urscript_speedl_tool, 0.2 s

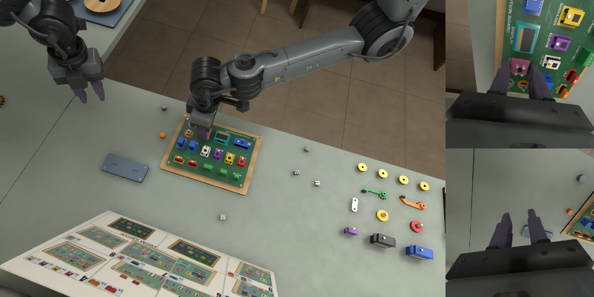R -271 571 418, 0 100 0, 97 0 23, 31. L 4 667 391, 0 100 0, -29 0 -96, 35. Base. Camera 703, 7 89 45, 100 -8 0

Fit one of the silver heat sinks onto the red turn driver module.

speedl(in_tool([0.000, 0.000, 0.000, 0.00, 0.00, 0.00]), a=5) # right
rq_move(171) # right
speedl(in_tool([0.028, 0.003, -0.042, 0.00, 0.00, -0.02]), a=5) # left
rq_move(161) # left
set_base([0.000, 0.000, 0.00])
